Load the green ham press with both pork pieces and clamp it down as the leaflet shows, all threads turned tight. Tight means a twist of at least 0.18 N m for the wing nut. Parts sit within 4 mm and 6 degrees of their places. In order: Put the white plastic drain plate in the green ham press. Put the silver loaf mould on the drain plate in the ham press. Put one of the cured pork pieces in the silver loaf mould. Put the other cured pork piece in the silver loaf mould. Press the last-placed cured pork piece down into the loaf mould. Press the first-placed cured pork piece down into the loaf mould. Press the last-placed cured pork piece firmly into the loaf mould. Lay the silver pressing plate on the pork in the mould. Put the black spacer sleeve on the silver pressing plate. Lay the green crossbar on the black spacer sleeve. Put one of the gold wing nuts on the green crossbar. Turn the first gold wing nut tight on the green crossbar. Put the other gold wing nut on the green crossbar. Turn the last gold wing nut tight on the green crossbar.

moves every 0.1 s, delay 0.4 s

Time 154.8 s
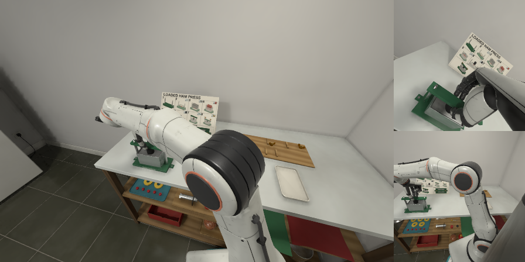C536 R434621384500600500525500597030t522540677i533591678m509592678r486560580l469560572e507545281

R501497499r500500507l500499506
R502491499t500499500i500501500r500499506l500499503
R506484500t500504500i500496500m500496500r500498509l501498508
R513478502500499500500t500505499i500498500m499498500r500498506l501498505
R524478504499498500500t500501500m500499500r500499504l501499504
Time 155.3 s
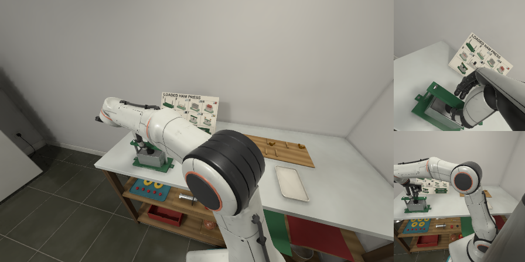C536 R434621384500600500525500597036t521538677i533595678m509595678r486559583l469558576e507545281

R536481506500497501500t500502500i500499500m500499500
R547487509500496501500t501509498i500495499m500495499r500500497l501501498
R554494509500496500500t500501500i500499500m500499500r500501500l501500500
R559501510r500500501
R560506509500499500500
